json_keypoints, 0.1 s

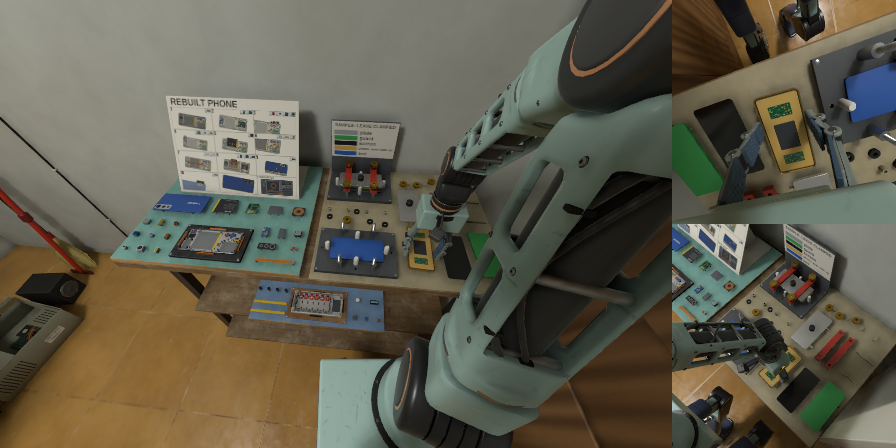R 371 -103 16, 0 0 -100, 16 99 1, 71. Base. Head 0 49. Camera -2 135 559, 66 0 -75, 0 -100 0
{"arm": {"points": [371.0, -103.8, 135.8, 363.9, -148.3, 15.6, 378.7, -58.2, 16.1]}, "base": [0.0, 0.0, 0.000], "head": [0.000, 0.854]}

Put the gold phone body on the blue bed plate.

{"arm": {"points": [370.9, -103.6, 142.8, 364.4, -145.0, 22.7, 378.2, -61.5, 23.0]}, "base": [0.0, -0.1, 0.000]}
